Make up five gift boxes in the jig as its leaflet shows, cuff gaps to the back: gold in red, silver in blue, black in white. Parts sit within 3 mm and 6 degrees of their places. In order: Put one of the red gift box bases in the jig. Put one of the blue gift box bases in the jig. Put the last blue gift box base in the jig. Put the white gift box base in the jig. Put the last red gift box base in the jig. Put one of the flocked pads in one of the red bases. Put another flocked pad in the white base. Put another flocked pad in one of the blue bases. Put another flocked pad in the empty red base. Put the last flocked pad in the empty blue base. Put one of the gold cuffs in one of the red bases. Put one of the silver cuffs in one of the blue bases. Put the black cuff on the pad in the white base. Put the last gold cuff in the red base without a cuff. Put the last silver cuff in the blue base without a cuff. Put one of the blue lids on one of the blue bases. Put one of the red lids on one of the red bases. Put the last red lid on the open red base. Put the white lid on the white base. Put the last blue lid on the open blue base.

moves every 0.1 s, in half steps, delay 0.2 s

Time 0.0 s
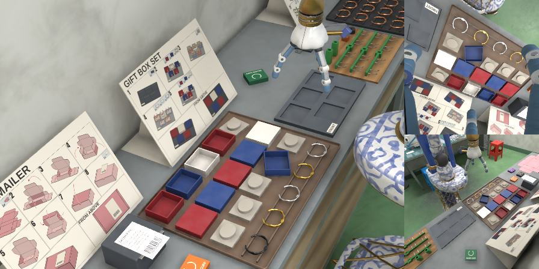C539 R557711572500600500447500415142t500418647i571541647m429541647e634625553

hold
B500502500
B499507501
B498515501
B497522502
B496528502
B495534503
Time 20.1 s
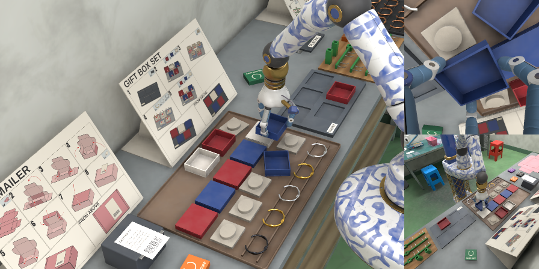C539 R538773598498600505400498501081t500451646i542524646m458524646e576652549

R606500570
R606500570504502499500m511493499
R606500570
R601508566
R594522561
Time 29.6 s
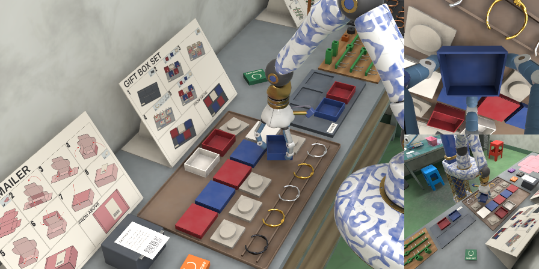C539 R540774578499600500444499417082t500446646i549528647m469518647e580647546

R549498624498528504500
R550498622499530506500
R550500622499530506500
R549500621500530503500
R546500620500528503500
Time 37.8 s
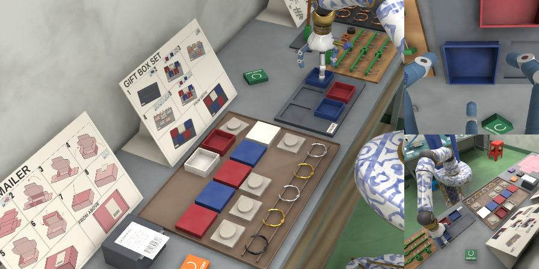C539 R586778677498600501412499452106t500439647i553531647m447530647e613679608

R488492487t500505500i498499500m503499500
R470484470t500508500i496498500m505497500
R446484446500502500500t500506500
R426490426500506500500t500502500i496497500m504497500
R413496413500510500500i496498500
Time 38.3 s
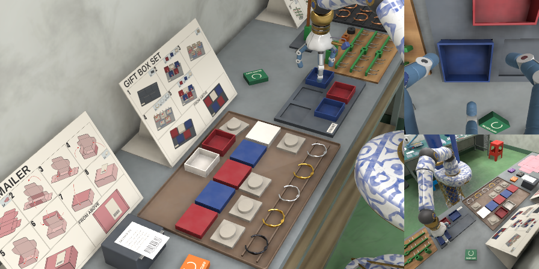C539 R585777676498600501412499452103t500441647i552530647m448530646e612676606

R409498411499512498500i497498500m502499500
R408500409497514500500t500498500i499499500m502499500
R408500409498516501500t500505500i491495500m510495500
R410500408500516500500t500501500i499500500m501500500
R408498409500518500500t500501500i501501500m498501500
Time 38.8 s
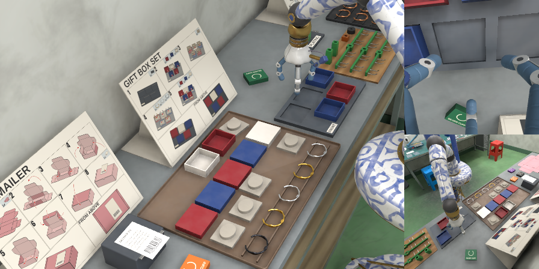C539 R561775653499600501408499460093t500445647i547527647m453527646e600666596

R408500409497518500500i504502500
R408500409497518500500
R408498409500518500500
R408498409500518500500
R408498409498518501500
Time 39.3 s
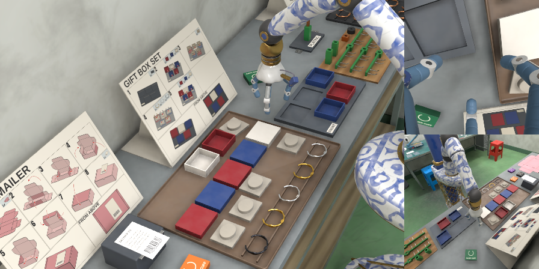C539 R538775628500600501403500476090t500446647i546527647m454526646e585662584

R408500409498516501500
R408500409500516500500
R407500407500514500500
R408500409498514501500
R408500409500512503500
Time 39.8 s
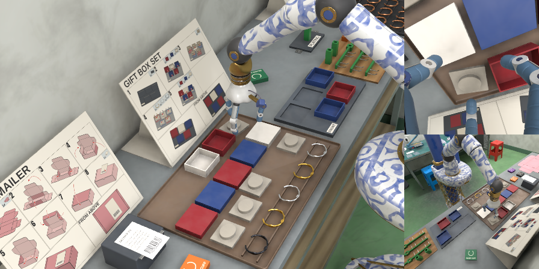C539 R513775604500600500400500492091t500446647i546527647m454526646e571665570

R411502412501508502500
R416506416500504500500
R437512437
R460518460
R481512482500500503500
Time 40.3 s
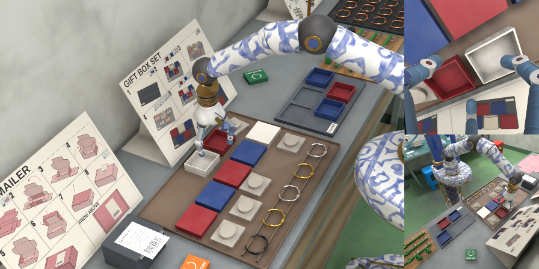C539 R490776580501600500400501501091t500446647i546527647m454526646e559676557

hold
hold
hold
R500514500
R502528499
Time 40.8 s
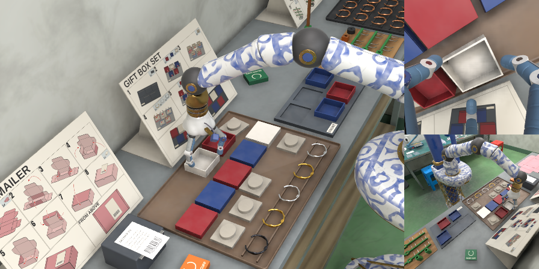C539 R485778575500600500400500501091t500446647i546527647m454526646e556681554

R502534499
R502532499
R500520500
hold
R501500502
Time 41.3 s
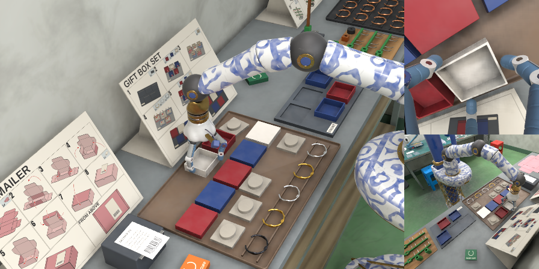C539 R485785575500600500400500501091t500446647i546527647m454526646e555685555

hold
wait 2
Rt500505500i496498500m505498500
hold
Rt500505500i496498500m505498500
Rt500501500i499499500m501499500
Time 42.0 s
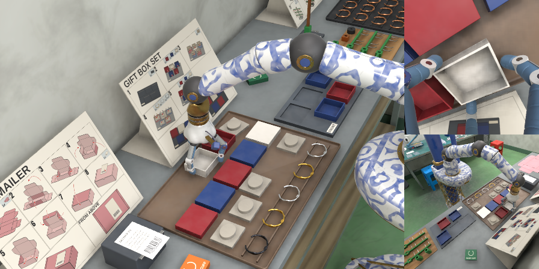C539 R485786575500600500400500501091t500446647i546527647m454526646e555685555

Rt500504500i495497500m505496500
Rt500507499i490494499m510494499
Rt500510498i487493498m512493498
hold
R500494500t500509499i489494498
R500482500
R502470499m511493499
R502460499
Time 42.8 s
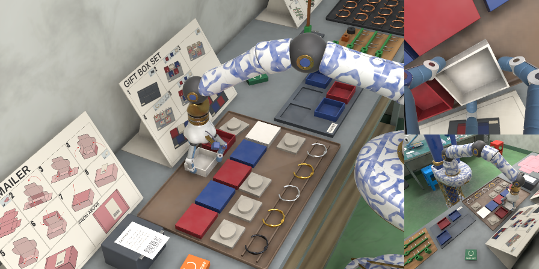C539 R485785575500600500400500501081t500451646i542525647m458524646e555685555

R512456509
R531454527
R556464550
R582478571502502499500
R597490585
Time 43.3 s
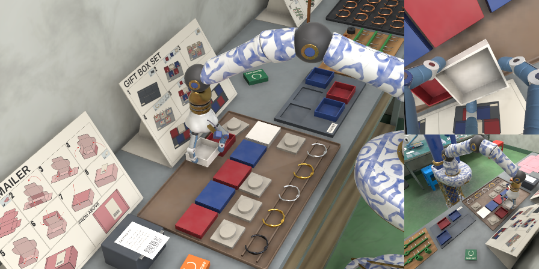C539 R488775577500600500400500501081t500451646i542525646m458524646e558676556

R602496588503500500500
R602498588503500500500
R601500589504500499500
R599500588
R601500587504500499500
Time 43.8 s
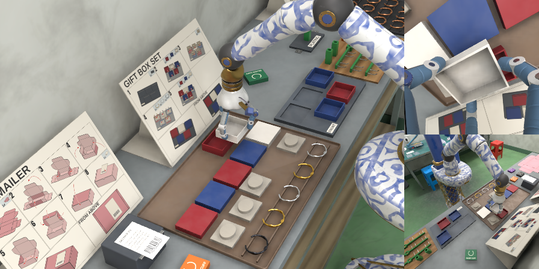C539 R511773599498600502400498502081t500451646i542525646m458524646e571662566

R601498587
R601498587504500499500
R602500588
R601500589503500500500
R599500588503502500500
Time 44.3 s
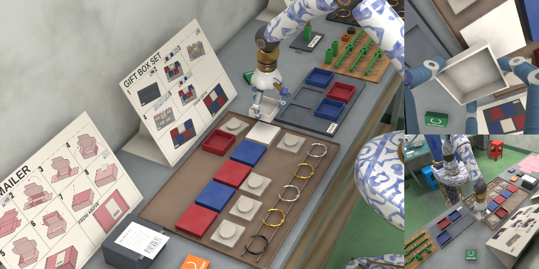C539 R538773622498600506400498501081t500451646i542525646m458524646e584656576

R601500587504502499500i490493499
R598504586e545510539
R596514583e543520543
R574528564e533526540
R539540535503500500500e513528530
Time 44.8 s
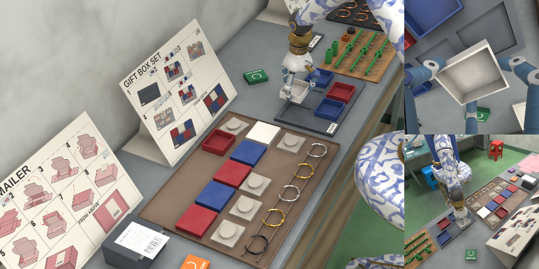C539 R561773643498600508400498502081t500451646i542524646m458524647e598656588

R511536512
R501518502
hold
hold
hold
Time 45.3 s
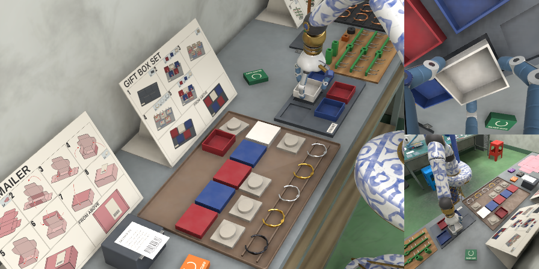C539 R574780654498600509400498502081t500451646i542524646m458524647e602662595

R499502498
R500506497
R499510498
R499508498
R499508498
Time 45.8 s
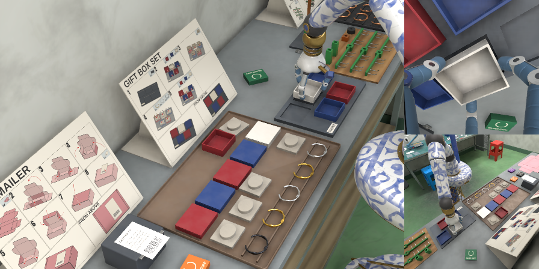C539 R574781654498600509400498502081t500451646i542524646m458524647e602662595

R502506496
R502504493
R502502496497500500500
R500506500492500499500
R498508504489500498500
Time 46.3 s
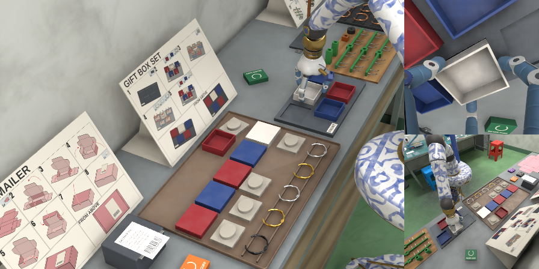C539 R574783653498600509400498502081t500451646i542524646m458524647e601663595

R498510504490500497500
R500506503493500498500
hold
hold
hold
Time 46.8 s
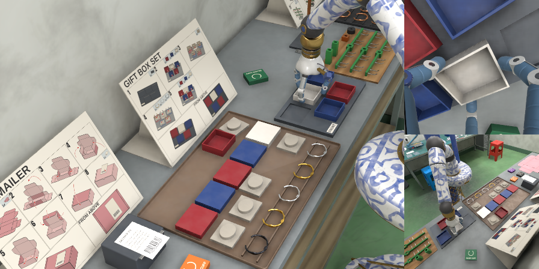C539 R574785654500600502400499502081t500451646i542524646m458524647e602667598

Rt500505500i494497500m506496500
Rt500501500i499500500m501500500
Rt500499500i501500500m499500500
Rt500499500i501501500m499501500
Rt500498500i502501500m498501500
Rt500497500i502501500m498501500
Ri503501500m498501500
Ri502501500m498501500
R500490500
R500470500
R488456491
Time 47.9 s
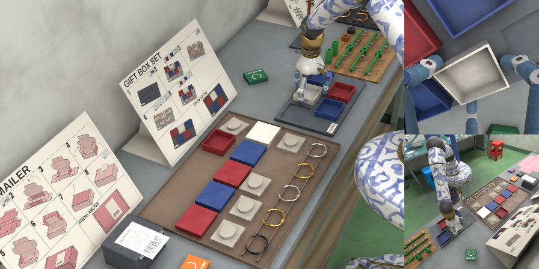C539 R574785654500600502400499502090t500446646i546526647m455527647e602667598

R462456473
R434466452
R410482435
R399494426
R395498421
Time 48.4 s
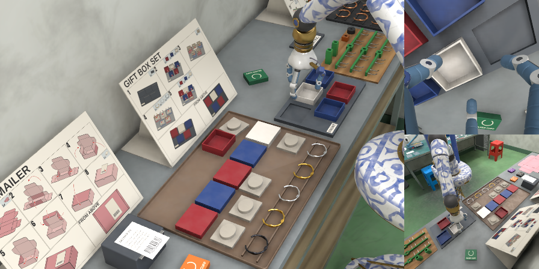C539 R567776649499600502400499502091t500446646i546526647m454527647e599661592

R395498421
R394500423498498501500
R394500423
R394500423
R395500421
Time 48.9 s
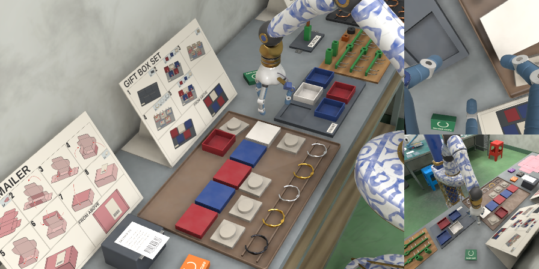C539 R537775626500600501400500501091t500446646i546526647m454527647e585661582

R394500423
R395502424498500501500
R398504425
R413510435
R438516454500498500500
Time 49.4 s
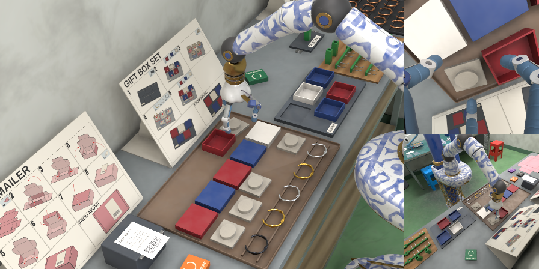C539 R509775606500600500400500502091t500446646i546526647m454527647e570668571

R465516474
R486510491
R496502498500500503500
hold
hold
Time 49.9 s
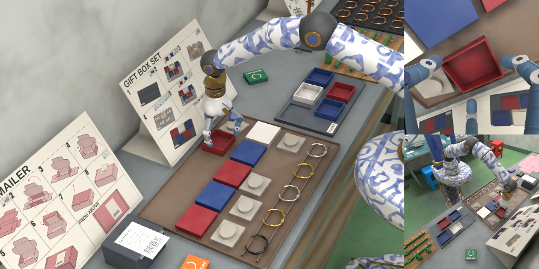C539 R497779597501600500400501501091t500446646i546526647m454527647e562677566

R500512500
R500526500
R500534500
R502532499
R502518499
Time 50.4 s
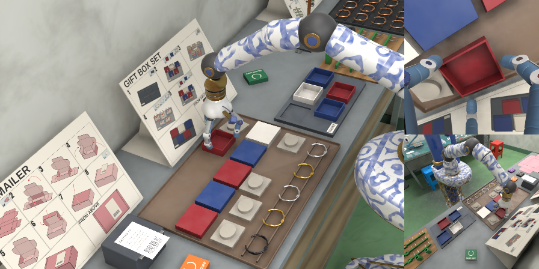C539 R497782597500600500400500501091t500446646i546526647m454527647e562678566

R500506500
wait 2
Rt500503500i497499500m502499500
Rt500505500i495498500m504497500
Rt500505500
Rt500505500i496498500m504497500
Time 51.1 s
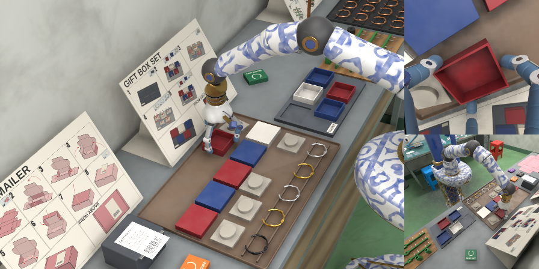C539 R497785597500600500400500501089t500448646i545526647m455526647e561680567

Rt500502500m503499500
Rt500505499i493496499m507496499
Rt500509499i489493498m512493498
Ri488493498m512493498
R500496500
R500476500t500509499i489494499
R506454501
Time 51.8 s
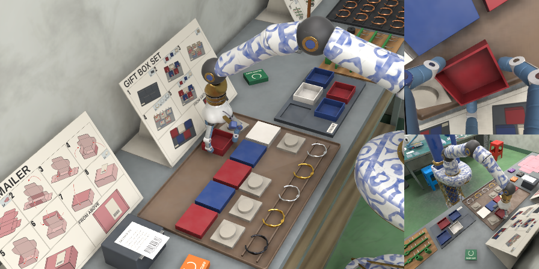C539 R497785597500600500400500501081t500451646i542524646m458525646e561680567

R527444512500502500500
R551446527
R578462544502500499500
R600480555504500499500
R610494559504500499500
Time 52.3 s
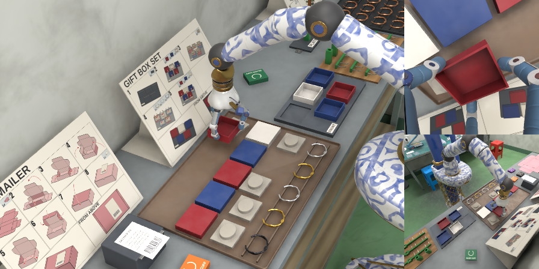C539 R504774601499600500400499502081t500451646i542524646m458525646e566671567

R613498560504500499500
R610498559504500499500
R610498559504500499500
R610500559504500499500
R609502558504500499500
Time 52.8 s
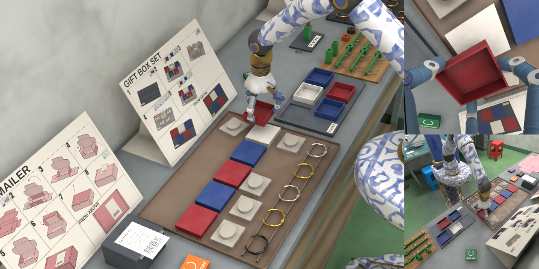C539 R533773617498600505400498501081t500451646i542524646m458525646e580657573

R605512556504500499500
R594522551
R560534532
R524538512
R504526502
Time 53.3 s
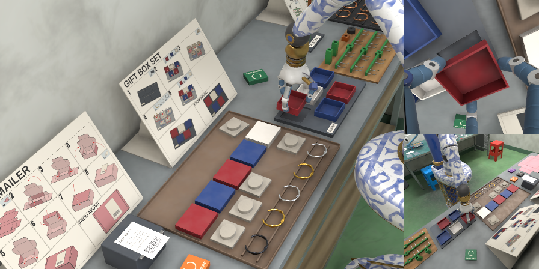C539 R559776631498600508400498501081t500451646i542524646m458525646e594653581

R500510500
Rm511492499
hold
hold
R499502498
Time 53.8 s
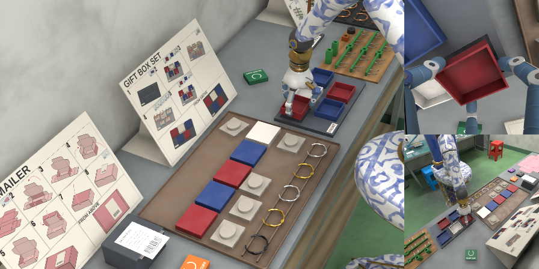C539 R561781632499600508400499501081t500451646i541524646m458524646e594655584

R498508497500502500500
R498510497
R500508500
R502506499
R504504495
R502504493
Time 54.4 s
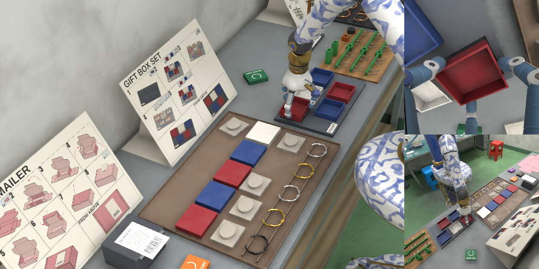C539 R560782631499600508400499502081t500451646i541524646m458524646e593656584

R500504497494500499500
R500506503490500497500
R498510504490500497500
R498508504492500499500
R500504503
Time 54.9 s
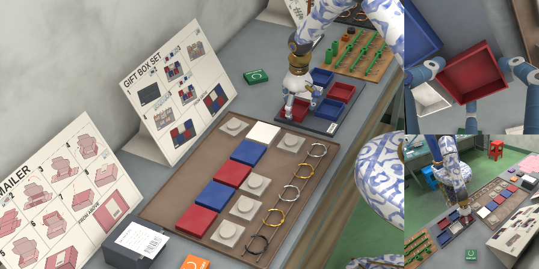C539 R561784631500600505400500502081t500451646i541524646m457524647e593658586

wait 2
Rt500505500i494496500m507496500
Rt500501500i499499500m501499500
Rt500499500i501500500m499500500
Rt500499500i501501500m499501500
Rt500498500i502501500m498501500
Rt500498500i502502500m498501500
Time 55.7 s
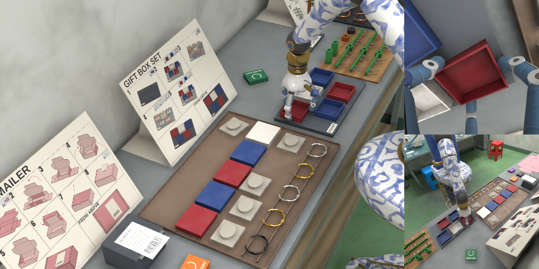C539 R560785631500600501400500502085t500449647i543524646m456525647e593660588

Rt500497500i503502500m497501500
Rt500498500m498501500
R500492500t500499500i502501500m499501500
R500474500
R496460488500498500500
R481458462499492498500
R464464429499482498500
R449480403500468500500
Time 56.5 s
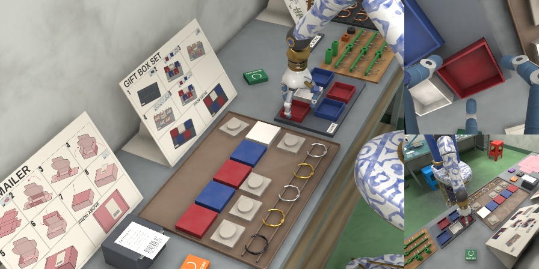C539 R560780630500600501400500502091t500446647i546527646m454526647e594657586

R443492388500454500500
R443498388499444498500
R445500391497440500500
R446500396497438500500e475492461
R448500399497438500500
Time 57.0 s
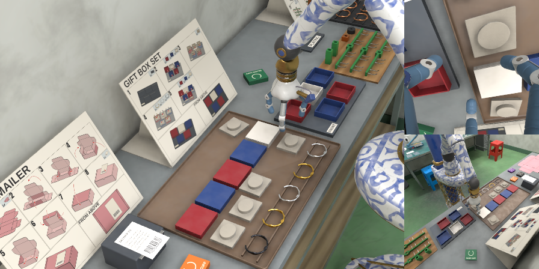C539 R548775606500600502405501469091t500446647i546527646m454526647e590649574

R448500399499440498500
R446500396499440498500
R444500390498440501500
R441500386498446501500
R441504386498456501500
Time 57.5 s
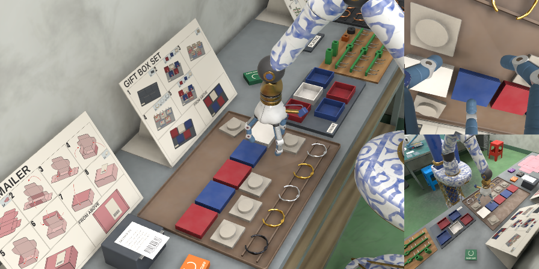C539 R535775581500600501432501427091t500446647i546527646m454526647e583649564

R446508396500468500500
R462514423500484500500
R478516454
R491510482498500501500
R496504495
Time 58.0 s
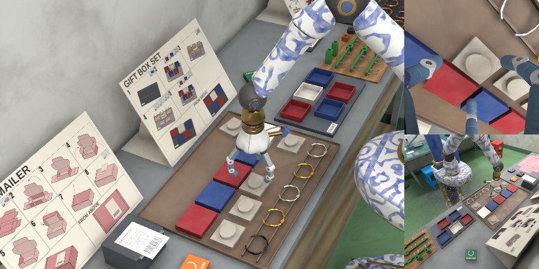C539 R520777551500600501467501406091t500446647i546527646m454526647e574652553

R500500500
hold
Rt500512500i485491500m515492500
Ri484491500m513493502
Rt500510500i485491500m513493502
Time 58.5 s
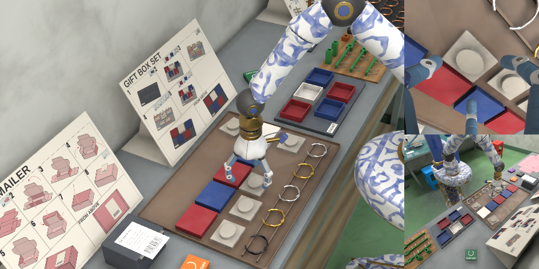C539 R519779548500600500467500406091t500446647i546527646m454526647e572653552

Ri492495500m512493501
Rm514492500
Rm514492498
Rm512493498
hold
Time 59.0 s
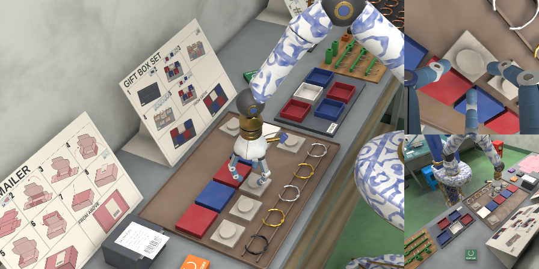C539 R519779548500600500467500406052t500459647i528516647m475514649e572653553

hold
hold
R499512498
R499526498
R499534498
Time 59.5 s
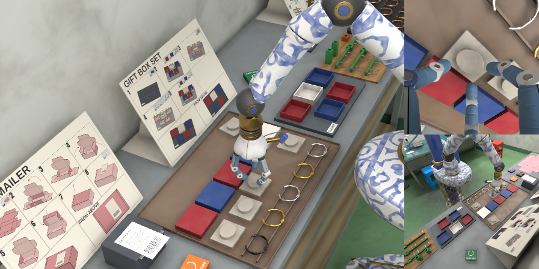C539 R519779548500600500467500406045t500459647i528516647m485509647e572653553

R502532499
R500518500
hold
hold
Rt500505500i496498500m504498500
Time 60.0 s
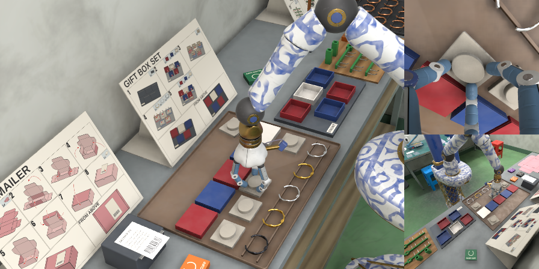C539 R519785548500600500467500406044t500459647i528516646m485508647e569657553

hold
Rt500502500m504498500
Rt500499500i496498500m499500500
Rt500504499i496498499m504497498
Rt500509498i492496497m508495496
Rt500511497i491495496m511494494
Rt500509498
R502488499
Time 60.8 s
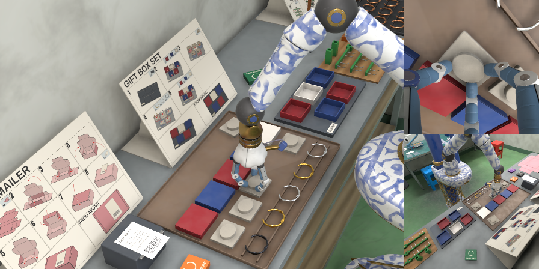C539 R519785548500600500467500406038t500461647i525514646m488507647e569657553

R502466499m509495495
R508448514i492494497
R519444538
R534456567
R546474593498500501500
R552490609
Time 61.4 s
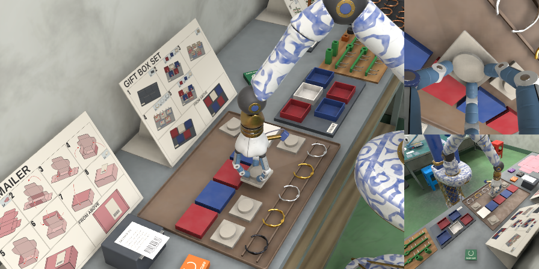C539 R520776552499600500467500406037t500462646i524514646m489507646e575652554

R555498612500498503500
R555500612500498503500
R556500613500498503500
R556500613500498503500
R555500612500498503500
